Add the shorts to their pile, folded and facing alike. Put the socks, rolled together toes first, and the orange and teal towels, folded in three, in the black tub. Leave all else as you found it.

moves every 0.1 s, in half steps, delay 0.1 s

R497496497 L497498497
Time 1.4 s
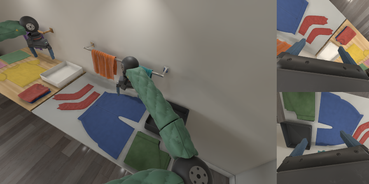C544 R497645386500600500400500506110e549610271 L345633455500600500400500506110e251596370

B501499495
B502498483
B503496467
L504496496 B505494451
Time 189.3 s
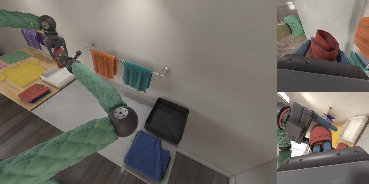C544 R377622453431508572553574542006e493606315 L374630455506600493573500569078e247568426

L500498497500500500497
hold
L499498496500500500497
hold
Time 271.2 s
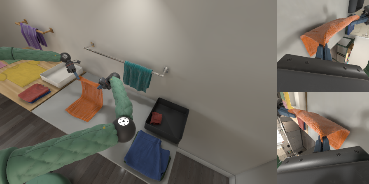C544 R430701456431571516572569507003e492637324 L382700481553571454537432437003e240633452

R525538543 L519540543
R522538540 L519538543
R521542536 L516540540
R519540531 L515542536
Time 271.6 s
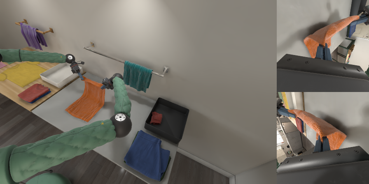C544 R435709465431571516572569507003e487642332 L386708489553571454537432437003e249638453

R518540527 L512542530
R514542523 L509544524
R512546519 L505546520
R510550513 L504550516
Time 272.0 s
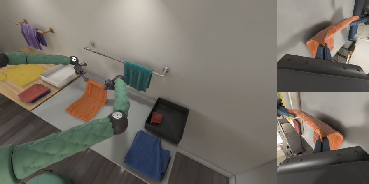C544 R438718471431571516572569507003e483647338 L390717496553571454537432437003e257643453

R508558509 L503558511
R506554506e465538536 L500556506
R503548500 L499548501
R499536490 L492536491
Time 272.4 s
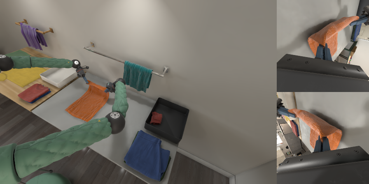C544 R439729474431571516572569507003e479653341 L391728498553571454537432437003e262650452

R492528477 L486528480
R484522463 L478522466e496516496
R477518450 L473520454
R474514444 L468514447
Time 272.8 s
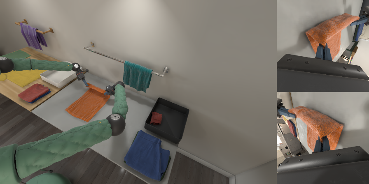C544 R437735470431571517573568507003e480656339 L389735494553571454537432437003e259653452

R476510443 L468512447
R480506456 L475506457
R487504466 L481504466
R492500480 L488502481
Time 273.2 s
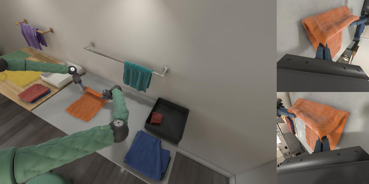C544 R432737459432571517573568507003e485656330 L384737484554571454537432437003e249652451

hold
hold
R501498499500500500500
R501498499
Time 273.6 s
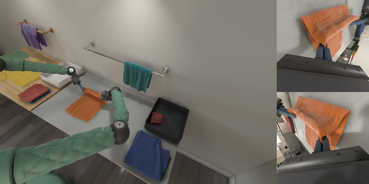C544 R431738457431571516573568507003e486656328 L382738482553571454537432437003e247652451

hold
hold
hold
hold
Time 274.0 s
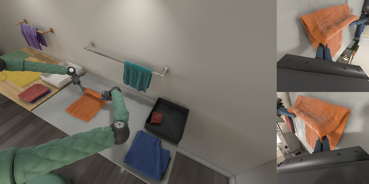C544 R431738457431571516572569507003e486656329 L382738482553571454537432437003e247652451

hold
R500500494 L496502496
R497502489 L495504489
R495504480 L492508480
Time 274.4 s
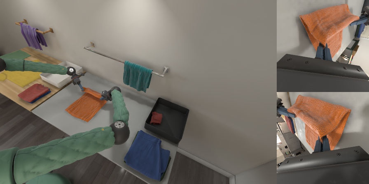C544 R431738457431571516572569507003e486656328 L382738482553571454537432437003e247652451

R493506476 L489510474
R492510469 L488512467
R489514466 L487514466
R489516463499500499500e500510494 L488518464e500510497
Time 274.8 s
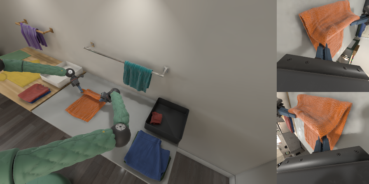C544 R429740452431571516572569507003e488657325 L381740477553571454537432437003e244653450

R488518464e499510499 L488518464
R491516467e499512496 L488516470
R491514470e497518497 L486516471
R495510477e496514501 L492510480
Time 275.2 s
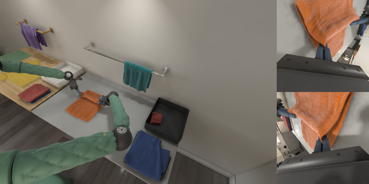C544 R427744445432571516573568507003e490657321 L379744469553571454537432437003e241653450

R495508483 L493506484
hold
hold
hold
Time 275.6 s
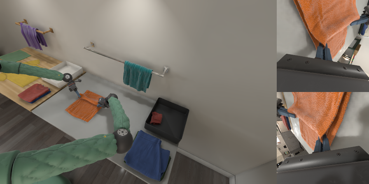C544 R426746442432571516573568507003e491657319 L377746466553571454537432437003e239654449

hold
hold
R500496497500500500517 L499498499501500501517
hold
hold
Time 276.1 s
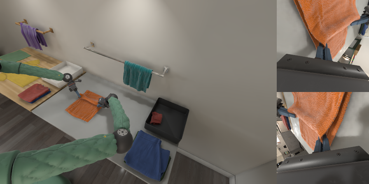C544 R426746442432571516573568507003e491657319 L378746466553572455537432436013e240654449

hold
L499496499
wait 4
L499498499
hold
hold
hold
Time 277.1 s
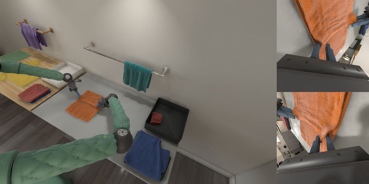C544 R426746442432571516573568507020e491657318 L377746467553572455537432436020e240654450

R499496490 L492496494
R499496482500500500503 L483496488499500499503
R501494469 L473492484
R502492459501500499505 L467490477499500499505
R505486451 L457484475
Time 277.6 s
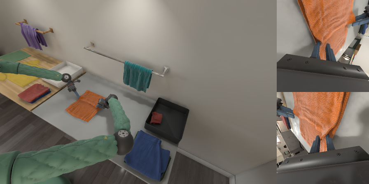C544 R426745439432571516573568507023e492657316 L375746465553571454537432437022e236653449

R505482445 L452482471
R500476448501496499500 L457476469504504501500
R492474455503490494506 L467476468508510503506
R485470462504482487500 L477470467513518504500
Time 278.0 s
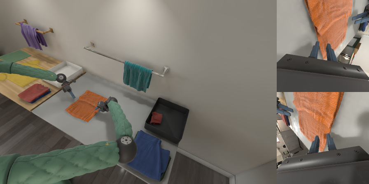C544 R427743428432572516573567508025e496654306 L366743459553572455537432436025e226650447

R482468467505476482503 L482470467517524506503
R482466470505472479500 L486464469520528506500
R482464470506472477503e500458523 L485464467521528507504
R482466470507472479500 L486466469521528507500
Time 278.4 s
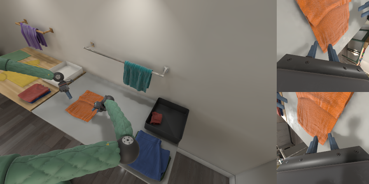C544 R424737421439579509578558522034e498647305 L362737453544578456528441424034e225643448

R482470473506472480503 L488470470521528507500e524462510
R482480476506472480500 L489478472521528507500e530468510
R485486478506472480500 L491486476521528507503e535472511
R485492478505472479500 L492494474518528507500
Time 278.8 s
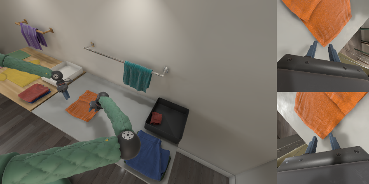C544 R420731416450587502580545541040e499639307 L360731447531587461514455412038e227634449

R485496481506474477500 L492496474520526506500
R483498483507474479500 L493498473521526507500
R483498480507472479503 L493498476521528507500
R483500483506472480500 L496500473521528507500
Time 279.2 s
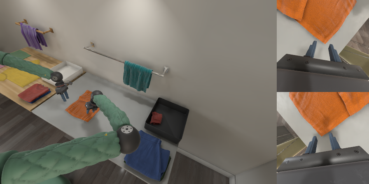C544 R418731412464593498576531558040e498634311 L358731442520593469498469405041e231628451

R482500484506472480500 L496500476520526506503
R483504486505474479500 L498504474520526506500
R483506486506474477500 L499506476521528507500e549484508
R483506488507474479500e482484542 L500506477521528507500e555482508
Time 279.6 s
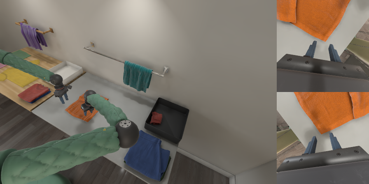C544 R414732409478598496566517573043e496631316 L358732437510597480481482403044e237624452

R485508487506472480500e481486543 L502508479521526507500
R485508490505474482503 L502508479518524505500e548492507
R486512491505480485500e484506532 L500512480515522505500e541498505
R489504497504484487500e488506525 L502504487513516504500e535494505
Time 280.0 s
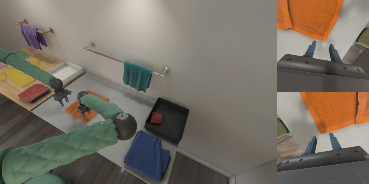C544 R412734407491600498554507584043e493628323 L358734434503600492465494406044e245621453

R492512494503488492500e491514520 L499512490508510503500e525508503
R496500499503494494500e491504517 L501500496504506501500
hold
hold
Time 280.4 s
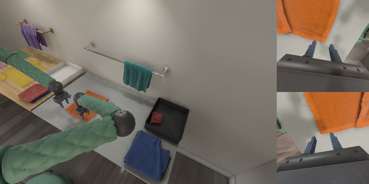C544 R410736407500600500545500589046e491627326 L359735431500600500455500411044e250619454

hold
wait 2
R499500499
hold
hold
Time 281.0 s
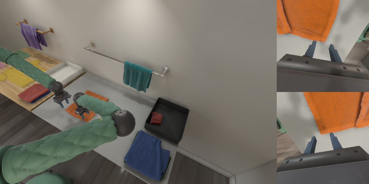C544 R410736407500600500545500589046e491627326 L359735431500600500455500411044e250619454

hold
R500504497 L499504499
R501512499 L499512499
R501520499 L499522499
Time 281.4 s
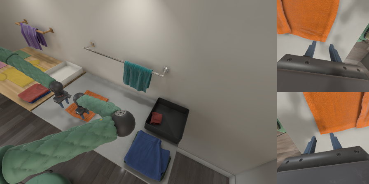C544 R410737406500600500545500589046e491628326 L359736431500600500455500411044e250619454

R501526499 L499530501
R501534499 L497536503
R501538499 L499538501
R503536500e488520520 L499538499
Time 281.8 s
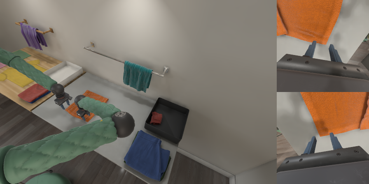C544 R411743407500600500545500589046e491631326 L358743432500600499455500411044e251623454

R503532500e490520515 L500534500e521522505
R501524499500500500500 L499524501503500500500e518514502
R500516497 L499514501
R500508497 L497508497
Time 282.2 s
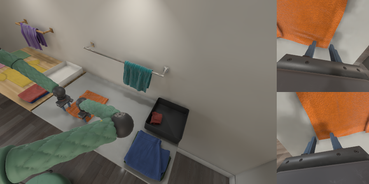C544 R411750407500600500545500589046e490635328 L359750432500600500455500411044e254627454

hold
hold
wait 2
R499500499 L499500499
R499502499 L499502499
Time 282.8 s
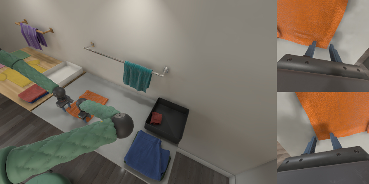C544 R411751407500600500545500589046e490636328 L358751432500600501455500411044e254628454

R499502499 L499504499
R499502499 L499504499
R499502499 L499502499
R499504499 L499502499
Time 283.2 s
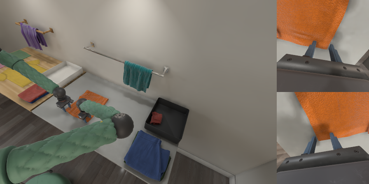C544 R411752407500600500545500589046e490637328 L359752432500600500455500411044e254628454

R499504499 L499504499
R499504499500500500490 L499502499500500500493
R499502499500500500490 L499502499
R499502499497500500490
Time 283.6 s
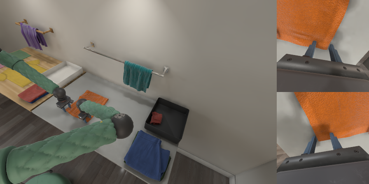C544 R411752407500600501545500589046e490637328 L359752432500600501455501411043e254629454

hold
R499502496500500500494 L499502499499500501493
hold
R499504496499500501492 L497502497500500500492
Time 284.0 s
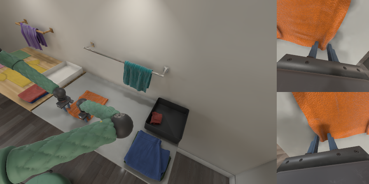C544 R411752407500600500546500589030e490637328 L359752432500600501455501411030e254629454

hold
R499502496497500500493 L497502497499500501493
hold
R497502497500498500494 L497504497500500500494
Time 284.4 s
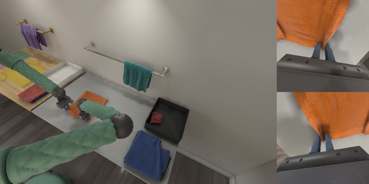C544 R411752407500600500546500589016e490637328 L359752432500600501455501411016e254629454

L497502497
R499502496500500500494 L497502497499500499494
R499502496499500501494 L497502497497500500495
hold
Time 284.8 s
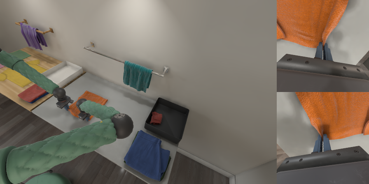C544 R411752407500600500545500589006e490637328 L359752432500600501455501411005e254629454

R499504499
R499504499499500499500 L499502499
R500502497499500499490 L499502499500500500490
hold
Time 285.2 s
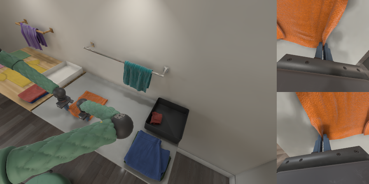C544 R411752407500600500545500589006e490637328 L359752432500600500455500411006e254629454

R497502497500500500500
hold
hold
hold
